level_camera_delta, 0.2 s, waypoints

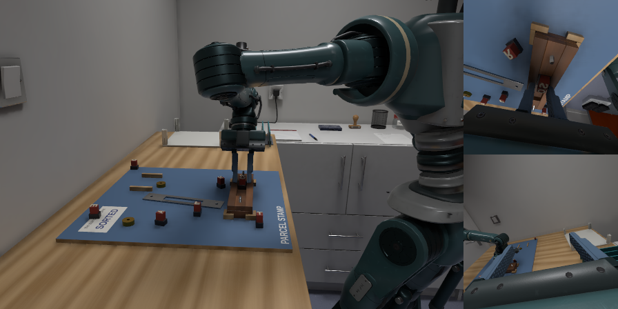R 295 45 1153, -100 7 -1, -1 4 100, 110. L 29 307 817, -3 90 -44, 100 0 -6, 24. Base. Camera 363, 0 29 96, 100 -1 0

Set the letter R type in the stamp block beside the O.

R500500500 L500485500501500500500 B500500500
